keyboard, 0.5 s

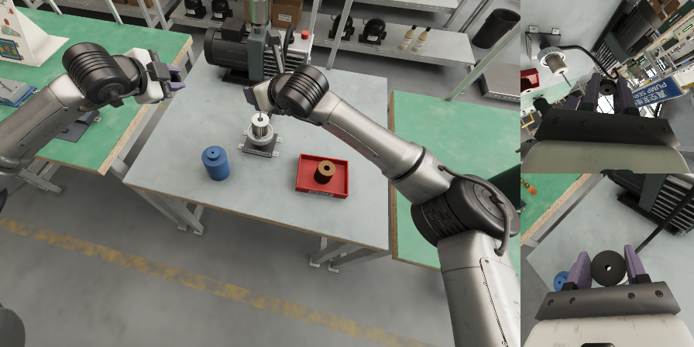R -3 390 441, -46 56 68, 83 0 56, 51. L -204 359 443, 41 60 69, -25 -65 72, 24. Camera 620, 0 88 47, 100 0 0

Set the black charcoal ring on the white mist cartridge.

R> a1 f14 w6 x5 L> x24
